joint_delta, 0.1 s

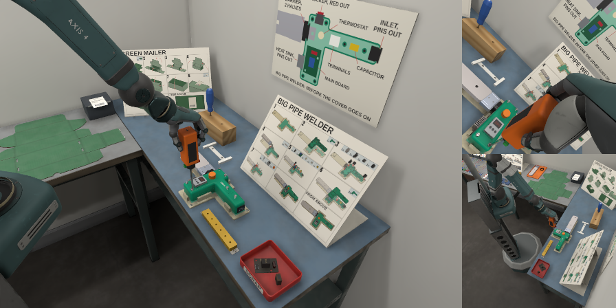R joints 45 15 134 -9 -1, 398 -316 1036, 3 -4 -100, 71 -70 5, 36, tips 13 19 124, 19 70 125, 3 69 125. Torso joints 720. Base. Camera -263 -524 1520, 79 11 -61, 14 -99 1

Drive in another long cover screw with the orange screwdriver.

R500496501504500485t505535489i500482495m500484493 B500500500
